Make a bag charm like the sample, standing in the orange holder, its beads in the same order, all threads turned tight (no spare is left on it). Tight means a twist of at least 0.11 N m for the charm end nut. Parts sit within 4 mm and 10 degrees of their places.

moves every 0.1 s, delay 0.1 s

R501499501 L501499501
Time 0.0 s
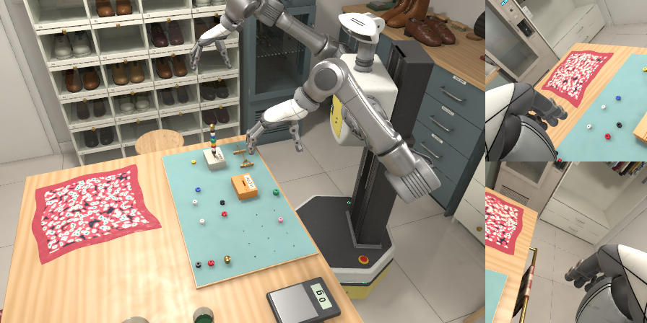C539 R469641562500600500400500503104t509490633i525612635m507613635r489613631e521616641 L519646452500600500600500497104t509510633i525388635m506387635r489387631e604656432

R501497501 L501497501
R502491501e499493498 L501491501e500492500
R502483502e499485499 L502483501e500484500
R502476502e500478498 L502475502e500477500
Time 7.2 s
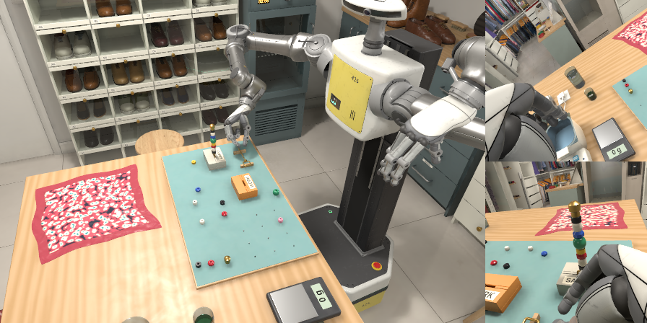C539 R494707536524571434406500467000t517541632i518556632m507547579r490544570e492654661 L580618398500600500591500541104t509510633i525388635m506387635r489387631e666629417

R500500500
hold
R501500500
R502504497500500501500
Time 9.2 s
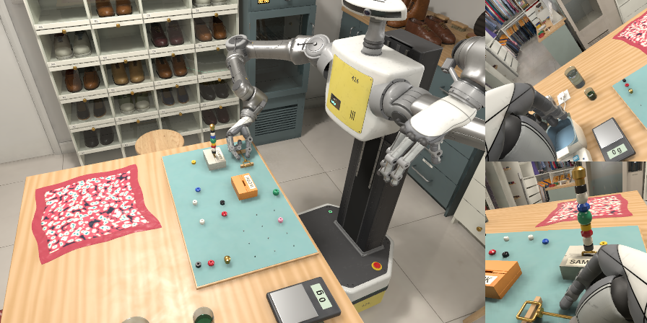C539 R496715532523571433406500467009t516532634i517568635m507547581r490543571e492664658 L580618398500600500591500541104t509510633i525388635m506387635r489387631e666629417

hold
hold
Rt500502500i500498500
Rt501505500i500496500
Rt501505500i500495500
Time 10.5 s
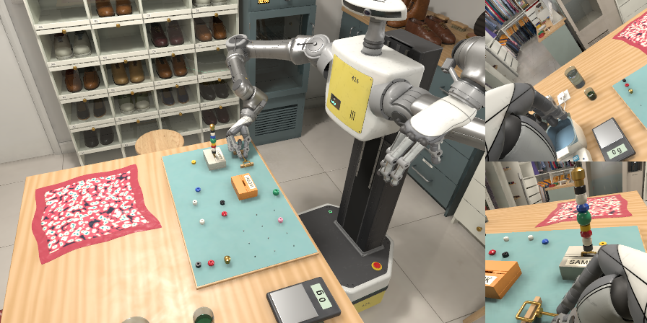C539 R496715532523571433406500467000t517541635i517559636m507547581r490543571e492664658 L580618398500600500591500541104t509510633i525388635m506387635r489387631e666629417

R501482499502499503500t501509497
R503480496502496505500t501510497i501492497m500500497r500500497
R506482492504492509500t501509497m500500497r500500497
R509485488506490512500t501509497m500500497r500500497
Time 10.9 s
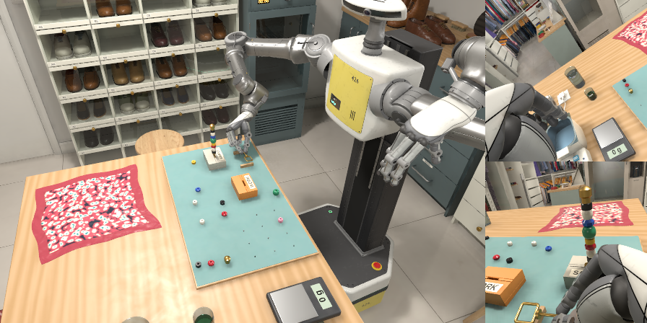C539 R496709531522573435406497465000t517542634i518557635m507547577r490543568e490659656 L580618398500600500591500541104t509510633i525388635m506387635r489387631e666629417

R510488485507489514500t500509497m500500497r500500497
R509490485507488515500t500509497m500500497r500500497
R510491486508488515500t500508497m500500497r500501497
R510491487508488515500t500508497m500500497r500501497
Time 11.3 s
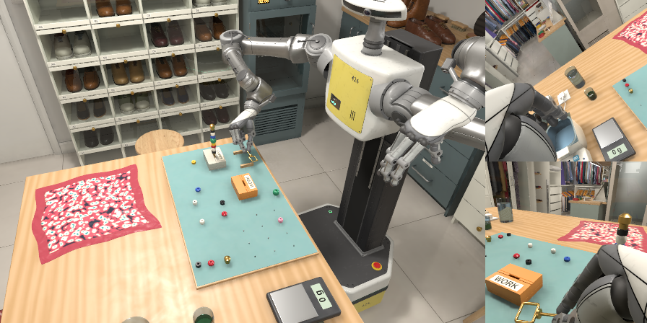C539 R499704525516582445415484450000t517542634i518557635m507548573r490543564e485654648 L580618398500600500591500541104t509510633i525388635m506387635r489387631e666629417

R510492487507488514500t500508497m500500497
R510492486507488514500t500509498m500500497r499501498e489485473
R509492486507489514500t500509498m500501498e490484471
R507491486507489515500t500509498r500502499e491482471
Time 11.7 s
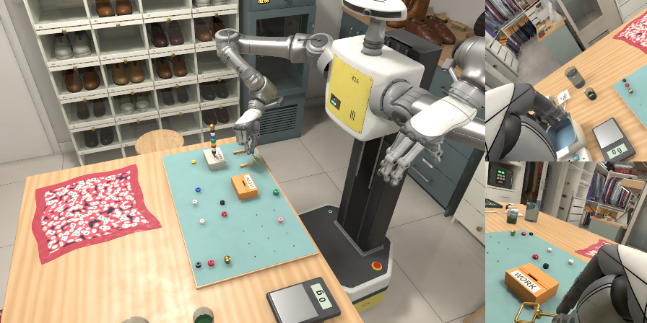C539 R503701520506590457430473434000t517542634i518557635m507548569r489544561e480649636 L580618398500600500591500541104t509510633i525388635m506387635r489387631e666629417

R506492486507488515500t500509497m500501499r500502499
R506492486507488515500t500509497
R505492487507489514500t500509497
R504492487507489514500t500508497
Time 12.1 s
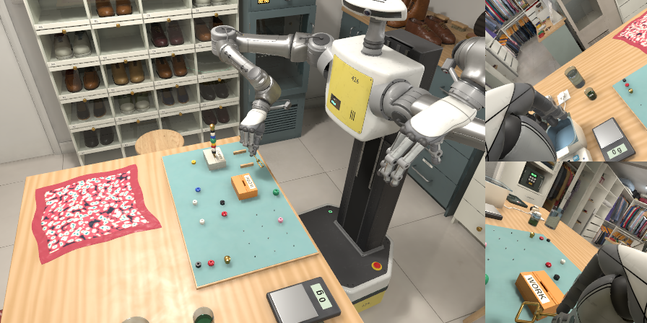C539 R505698514492594466448467421000t517542634i518557635m507549568r489547560e477642625 L580618398500600500591500541104t509510633i525388635m506387635r489387631e666629417

R503492487507488514500t500508497
R502492487507488515500t500508497
R501492486507488515500t500509497
R500493486507489515500t500509497
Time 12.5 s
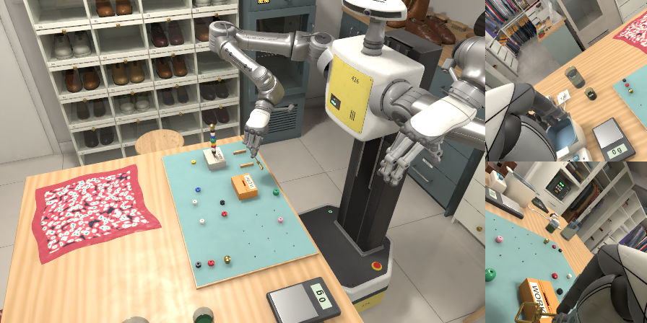C539 R505696508478594473470467411000t517542634i518557635m507549568r489547560e476634614 L580618398500600500591500541104t509510633i525388635m506387635r489387631e666629417

R499493486507489514500t500509497
R498493487507488514500t500509497
R496493487507488514500t500509497
R496493487507489515500t500509497
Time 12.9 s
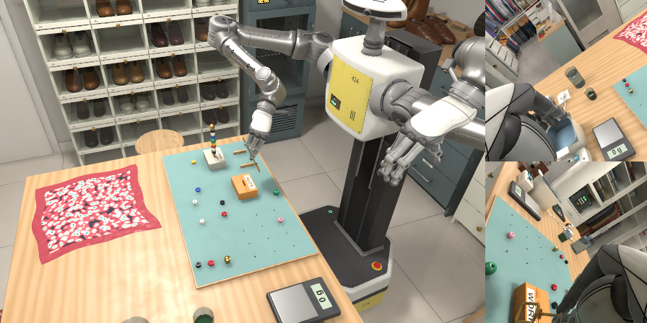C539 R504693502462590478492473404000t517542634i518557635m507549568r489547560e477625605 L580618398500600500591500541104t509510633i525388635m506387635r489387631e666629417

R496493487507489515500t500509497
R496493487507488514500t500509497
R496493487507488514500t500509497
R495493488507489515500t500509497
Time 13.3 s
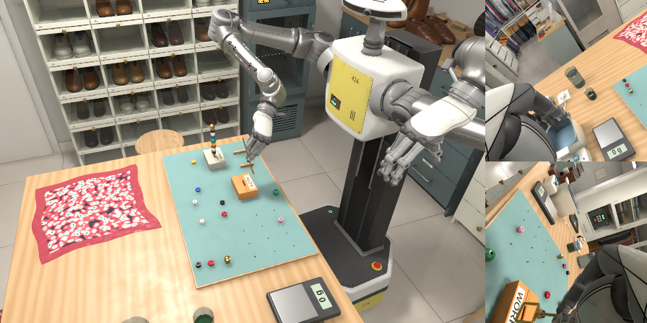C539 R502690496447582479513483402000t517542634i518557635m507549568r489547560e480617597 L580618398500600500591500541104t509510633i525388635m506387635r489387631e666629417

R495494488507489515500t500509497
R496494489507489513500t500509497
R498496494504493508500t500509497
Rt500509497
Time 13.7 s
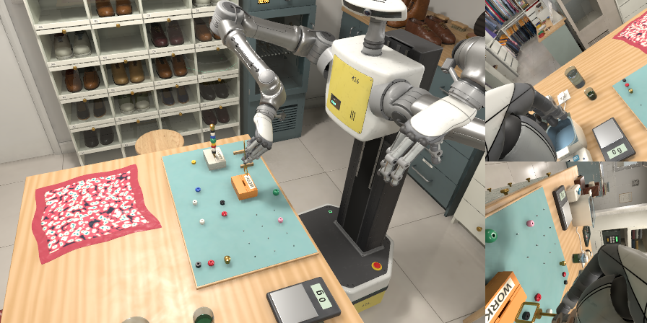C539 R499688490435572478531498405000t517542634i518557635m507549568r489547560e483608590 L580618398500600500591500541104t509510633i525388635m506387635r489387631e666629417

Rt500509497
Rt500509497
R501500500499502500500t500509497
R501507499498506500500t500509497
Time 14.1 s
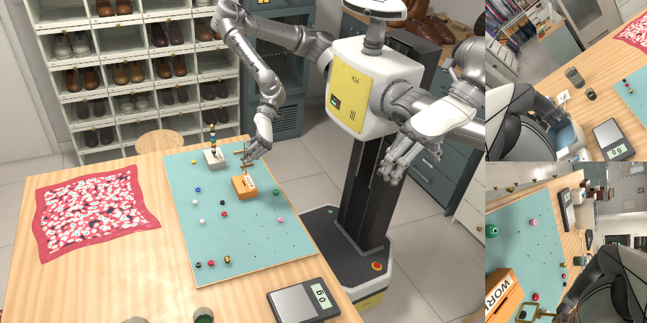C539 R499687490433571477533500406000t517542634i518557635m507549568r489547560e484608589 L580618398500600500591500541104t509510633i525388635m506387635r489387631e666629417

R501514498496510499500t500509497
R500515499496510499500t500509497
R500512500497507500500t500509497
R501509501t500509497
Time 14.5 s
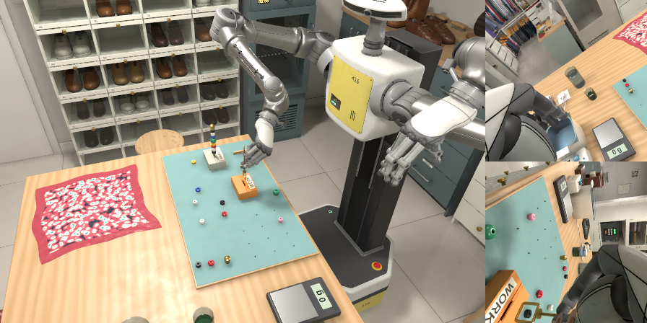C539 R498692489432571482522496403000t517542634i518557635m507549568r489547560e482614585 L580618397500600500591500541104t509510633i525388635m506387635r489387631e666629417

R502508501t499509497
R501507501t499509497
R500508501t499509497
R500508502t499509497
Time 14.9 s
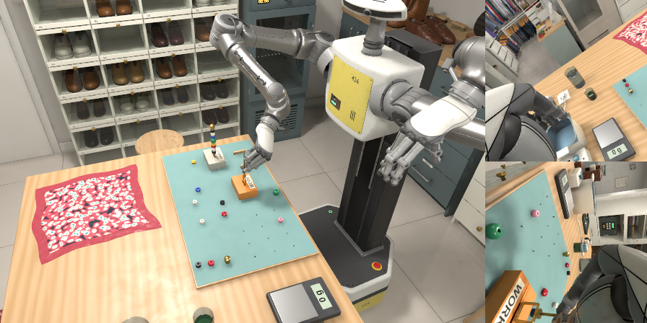C539 R498696488431570483519495402000t517542634i518557635m507549568r489547560e482618583 L580618398500600500591500541104t509510633i525388635m506387635r489387631e666629417

R501508502t499509497
R501509502t499509497
R501508501t499509497
R500504501499500500500t499509497
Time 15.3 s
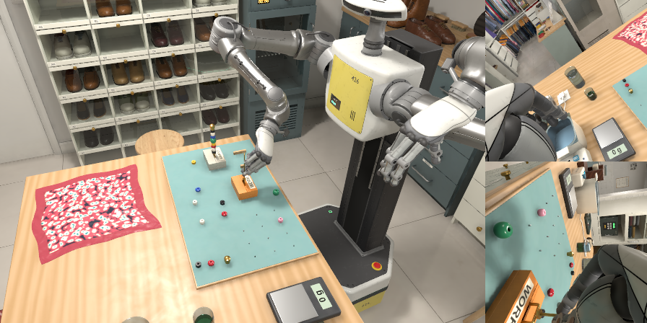C539 R498700489431570483519495402000t517542634i518557635m507549568r489547560e481621582 L580618398500600500591500541104t509510633i525388635m506387635r489387631e666629417

Rt499509497
Rt499509497
Rt499509497
Rt499508498i501492498
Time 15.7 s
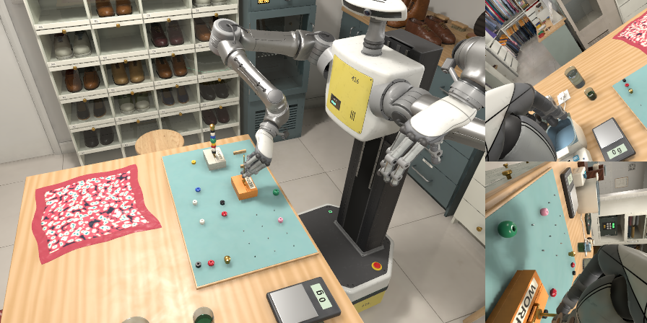C539 R498701488431570482519494402000t517542634i518557635m507549568r489547560e481622582 L580618398500600500591500541104t509510633i525388635m506387635r489387631e666629417

Rt498501500i500502501m500500501
Rt495485503i498523504m500498503r500499502
Rt493466502i497541501m500499504r500498505
Rt493454499i498544499m500497508r501496508
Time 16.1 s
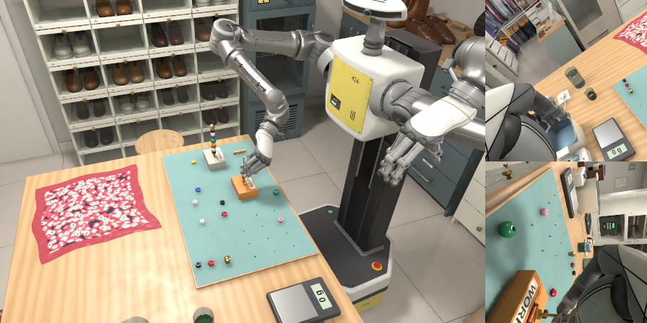C539 R498701488431570482519494402000t517540635i517563637m507548569r489547560e481622582 L580618398500600500591500541104t509510633i525388635m506387635r489387631e666629417

Rt494464497i500529497m500499509r500498508
Rt497478496i502517496m500500507r500499506
Ri501508498m500501504r500500504
hold
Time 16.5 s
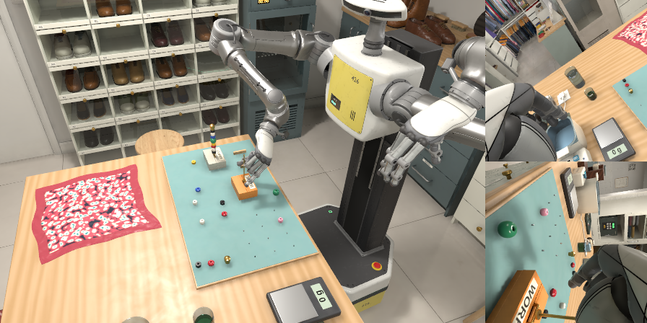C539 R498701488431570482519494402067t509494634i516607636m507546579r489543569e481622582 L580618398500600500591500541104t509510633i525388635m506387635r489387631e666629417

hold
Rt500499500
hold
R503498502t501504501i500498501
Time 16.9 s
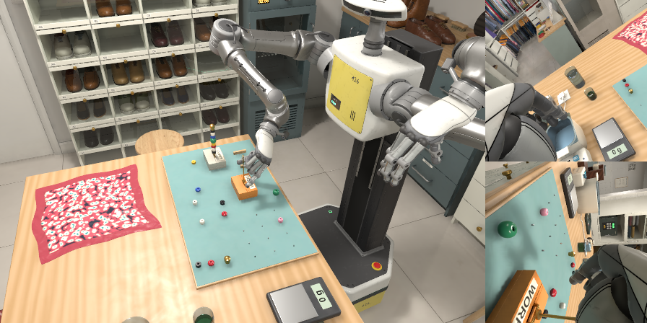C539 R498701488431570482519494402073t509490633i516612634m507547580r489543571e481622582 L580618398500600500591500541104t509510633i525388635m506387635r489387631e666629417

R512494504t501508501i500494501
R521488504t502511501i500491501
R524484496500502496500i500490500
R521483485499505492500i500490500
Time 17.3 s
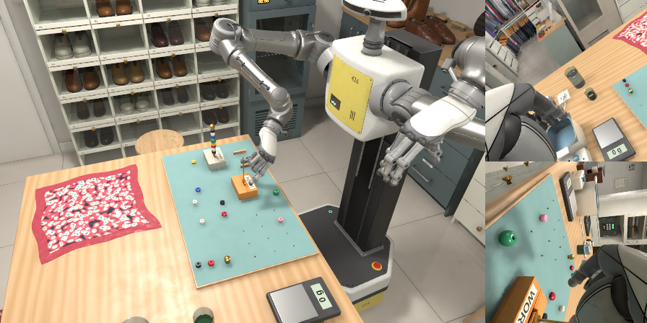C539 R503699489431570482519494402064t510496634i516605636m507547580r489543572e482621580 L580618398500600500591500541104t509510633i525388635m506387635r489387631e666629417

R512486471498507488500i500490498
R503489461498508485500t500501498i500490494
R498490456497509483500t501505499i500490491
R496491458497509483500t502508496i500491490
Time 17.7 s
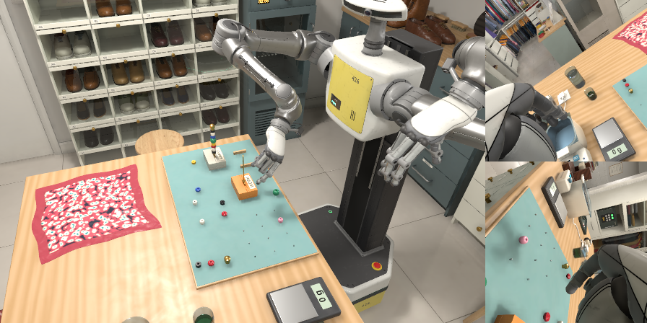C539 R509694478442580487509490401051t511502634i516591633m507547580r489543572e485620572 L581618398500600500591500541104t509510633i525388635m506387635r489387631e666629417

R494493463497509483500t502510493i500491494
R492496468496509483500t503510490i501490497
R488499476496509483500t502510491i501491499
R485503484496509483500t502510495i501495500
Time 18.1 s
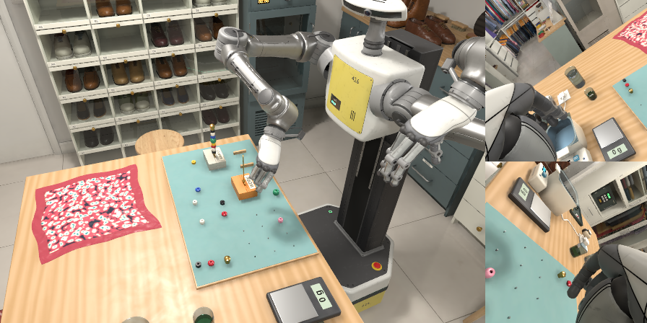C539 R507692462462592491492487401033t513514627i517579624m507547580r489543572e487624565 L580618398500600500591500541104t509510633i525388635m506387635r489387631e666629417

R481506492496509484500t501509498i500497500
R478509500497509484500t501507500
R474512508497509483500t501505500i500499500
R472516515497509483500t499494501i500499500
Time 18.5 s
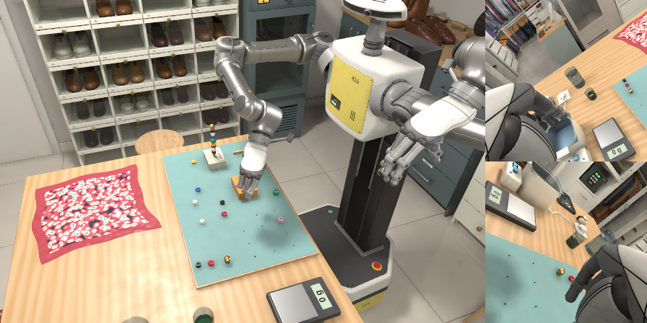C539 R501694457483598491476487404019t515525622i517573624m507547580r489543572e485632567 L580618398500600500591500541104t509510633i525388635m506387635r489387631e666629417

R469519521497509483500t500500499i501495499m500500498r500501498
R467520525497509483500t500503500i500499500m499500500r500501500
R466521527497509484500t501505499i500499500
R467521527497509484500t500507499i500497499m500500498r500500498
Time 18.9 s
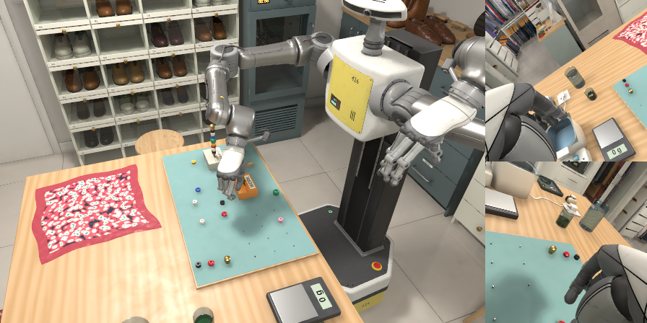C539 R489702464507599488461492408017t516525622i518570623m507547579r489544570e479644579 L580618398500600500591500541104t509510633i525388635m506387635r489387631e666629417

R469521527497509484500t500501500i499502500m500500501r500499500
R472518524497508485500i500502500
R483511515498505491500
hold
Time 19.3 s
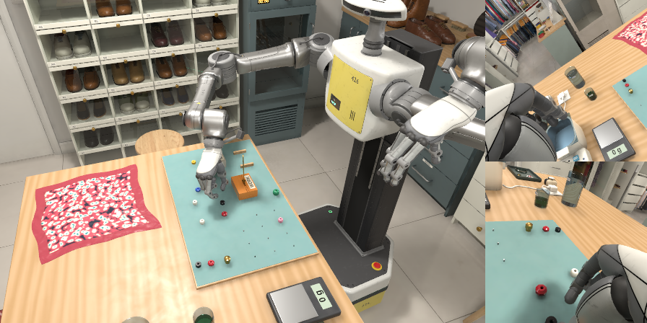C539 R477711474527595483449499414014t516529622i518572623m507547580r489543571e477656592 L580618398500600500591500541104t509510633i525388635m506387635r489387631e666629417

hold
hold
hold
R501500501
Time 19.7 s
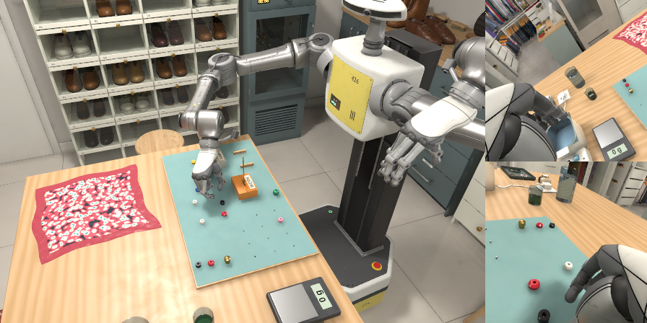C539 R475711475529594481447500415015t516528622i518572623m506547580r489543571e477657593 L581618397500600500591500541104t509510633i525388635m506387635r489387631e666629417

R506503497
R511506493501500500500
R513508493
R510508495
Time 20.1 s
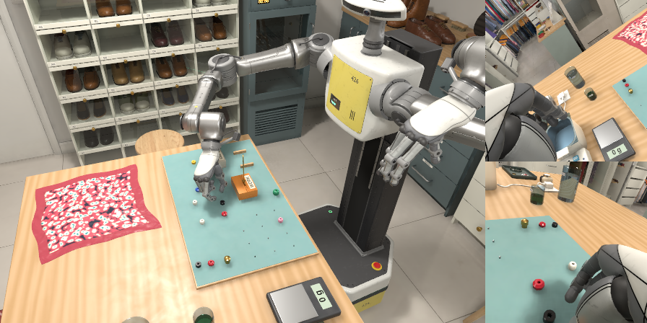C539 R477713474530594482447500415015t516528622i518572623m506547580r489543571e478658591 L580618398500600500591500541104t509510633i525388635m506387635r489387631e666629417

R506508498500500501500
R503507500
hold
hold
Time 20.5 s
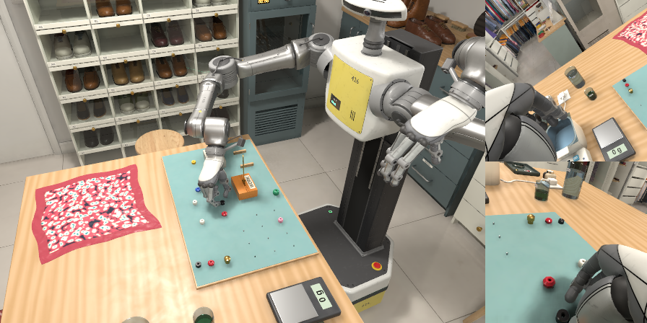C539 R480717472529594483447500415015t516528622i518573623m506547580r489543571e478659589 L580618398500600500591500541104t509510633i525388635m506387635r489387631e666629417

R500499501
hold
Rt501502500i500499500
Rt501505500i500496500
hold
Rt501505500i500496500
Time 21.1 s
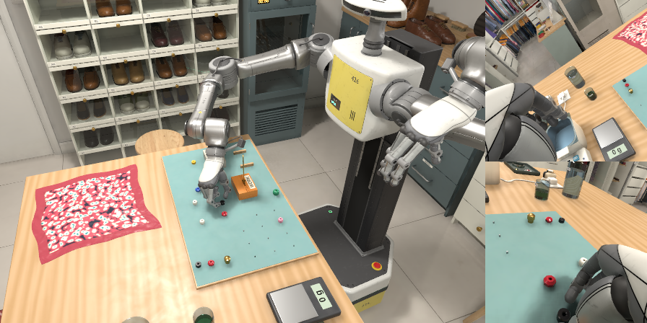C539 R480717472529594483447500415013t516530622i518572623m506547580r489543571e478659589 L580618398500600500591500541104t509510633i525388635m506387635r489387631e666629417

Rt501505500i501495500
Rt501505500
Rt501505500i501495500
Rt501505500i500495500
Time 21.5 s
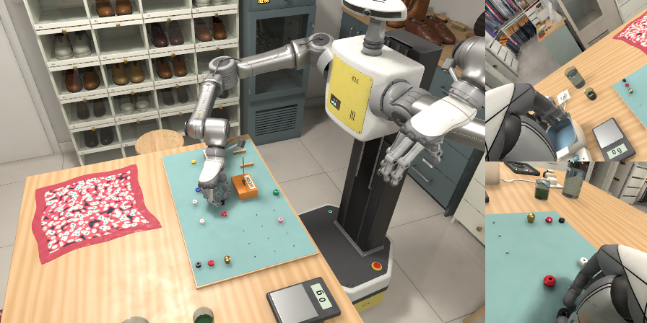C539 R480717472529594483447500415004t517537622i519566624m506547580r489543571e478659589 L580618398500600500591500541104t509510633i525388635m506387635r489387631e666629417

Rt501505500i500495500
Rt500501500i500499500
Rt500504498i500496498m500500498r500501499
Rt501505498i501495497m500500496r500500497
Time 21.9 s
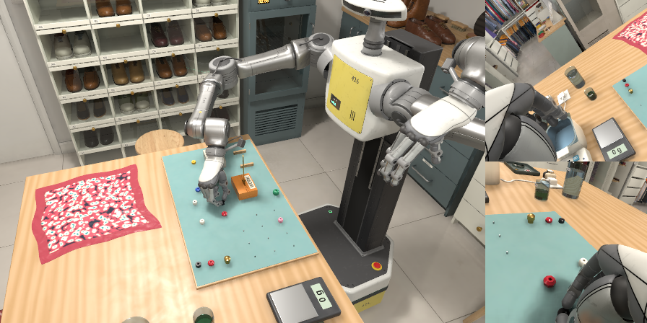C539 R480717472529594483447500415000t518539623i519564625m506547580r489543571e478659589 L580618398500600500591500541104t509510633i525388635m506387635r489387631e666629417

R501498501t501506498i501494497
R501493502m500500497r500500497
R501486502m500500497r500500497
R500480505500501500500m500500497r500500497
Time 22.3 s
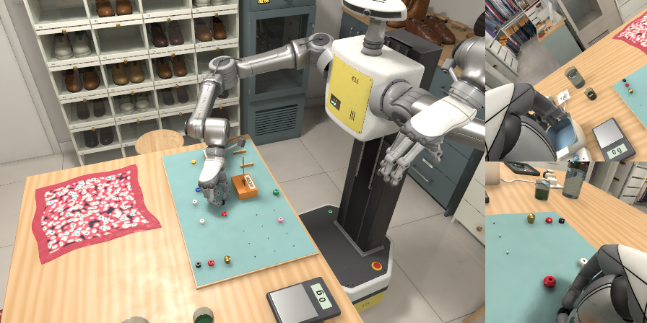C539 R480716472529594483447500415000t518539623i519564624m507547576r489543568e478659589 L580618398500600500591500541104t509510633i525388635m506387635r489387631e666629417

R500475511500503500500m500500497r500500497
R499469523500506500500m500500497r500501497
R498463533500509500500
R503459536500512499500m500501498r500501498
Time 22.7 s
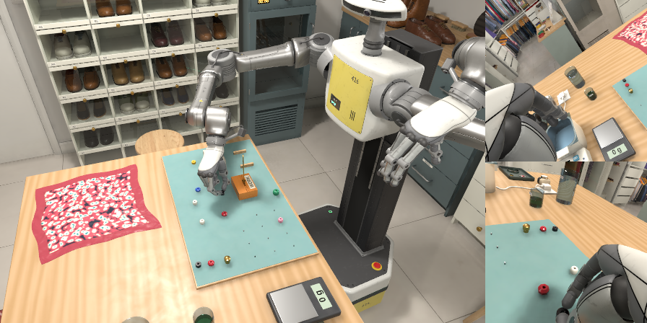C539 R479707476528594481443500418000t518540623i519564624m507547572r489544564e477652594 L580618397500600500591500541104t509510633i525388635m506387635r489387631e666629417

R511457534500513499500
R522457527500512500500t500506498m500501498r500502499
R531458519500511500500
R534462513500511500500
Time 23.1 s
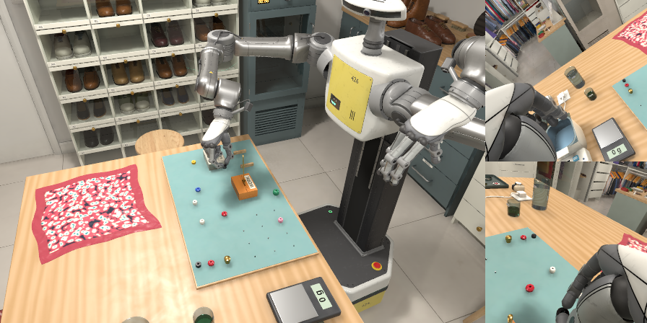C539 R483690489524594475430499429000t518540623i519564624m507548570r489545562e476637606 L580618398500600500591500541104t509510633i525388635m506387635r489387631e666629417

R530469509501509499500
R518481506501505499500
R507493503
R501499502
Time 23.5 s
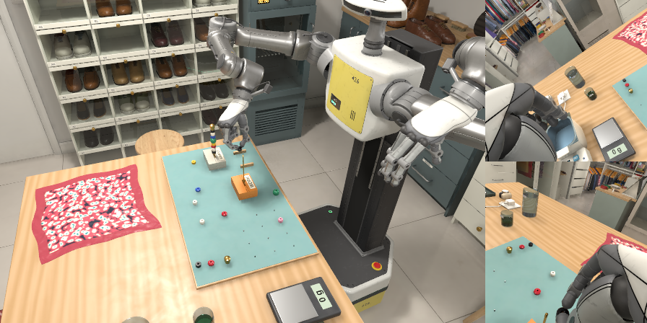C539 R494677493521594472421500438000t518540623i519564624m507548569r489546562e477627607 L581618398500600500591500541104t509510633i525388635m506387635r489387631e666629417

hold
R502499500
R504500497
R506501493
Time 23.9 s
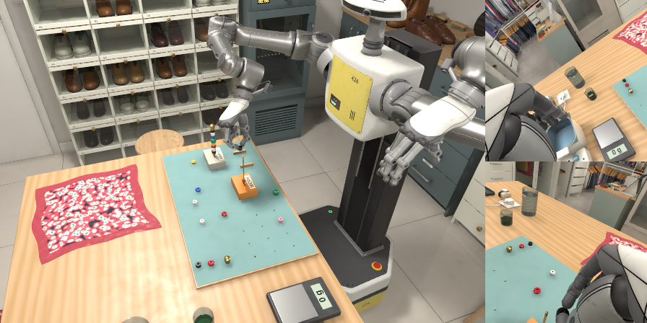C539 R494677493522594473421500438000t518540623i519564624m507548569r489546562e477627606 L580618398500600500591500541104t509510633i525388635m506387635r489387631e666629417

R506501492
R505501492
R504502496
R503503500
